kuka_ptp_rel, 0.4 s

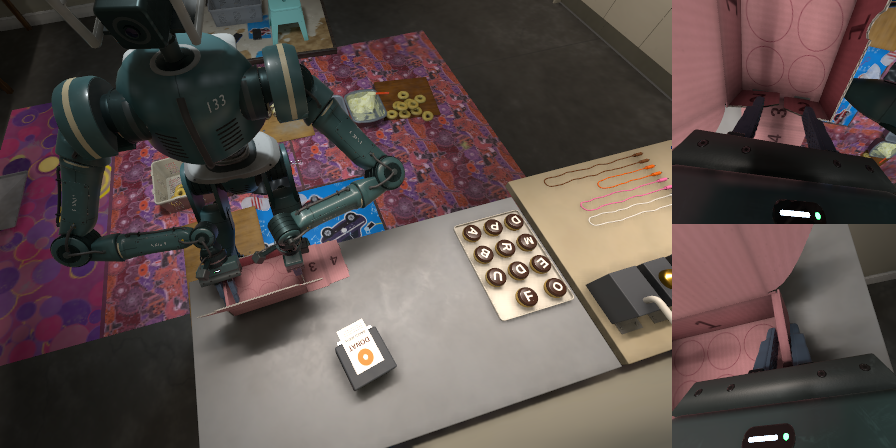R joints 39 32 -92 118 -4 -82 89, 379 -68 29, 67 7 -74, 8 -100 -2, 18. L joints 44 41 -71 121 54 -96 -16, 329 136 71, 0 1 -100, -100 -3 0, 54. Torso joints 421. Base. Camera 703 185 946, -47 9 -88, 23 97 -2

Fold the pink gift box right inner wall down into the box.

R: PTP_REL {A1 -0.26, A2 0.71, A3 0.13, A4 0.63, A5 -0.69, A6 0.69, A7 0.68}
R: GRIP(1.2)
L: PTP_REL {A1 0.91, A2 -0.15, A3 0.58, A4 1.46, A5 0.42, A6 -1.54, A7 1.13}
L: GRIP(56.7)
